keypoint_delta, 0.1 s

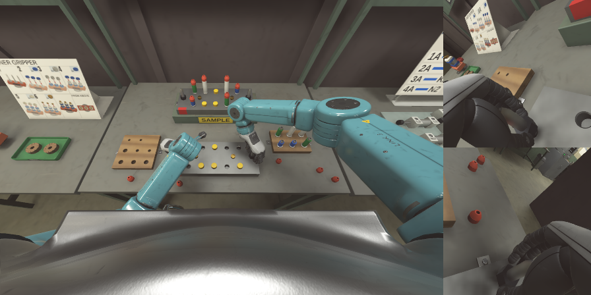R 135 575 297, 0 100 0, 57 0 -82, 34, tips 16 22 124, 24 71 125, 6 71 125. L -199 569 297, -4 100 7, 89 7 -46, 18, tips 15 -31 124, 24 -65 125, 6 -63 124. Base. Head 0 60. Camera 636, 0 87 50, 100 0 0

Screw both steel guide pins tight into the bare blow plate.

R500502500504500494496500506t500502500i500497500m500495500 L500502500487499507513501493t502478492i498512496m500509496 B500500500
